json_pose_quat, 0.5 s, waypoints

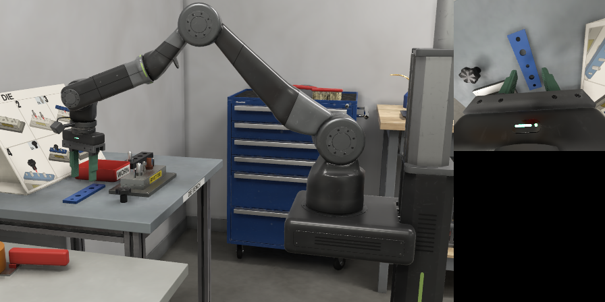R 732 72 57, 6 -1 -100, 98 -21 6, 52. Base. Camera 9 1271 428, 25 -94 -22, -97 -26 0
{"arm": {"position": [0.732, 0.072, 0.057], "rotation": [0.021, 0.778, 0.627, 0.022], "gripper": 0.052}, "base": [0.000, 0.000, 0.000]}

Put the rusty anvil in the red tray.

{"arm": {"position": [0.725, 0.061, 0.098], "rotation": [0.044, 0.878, 0.473, 0.061], "gripper": 0.023}}
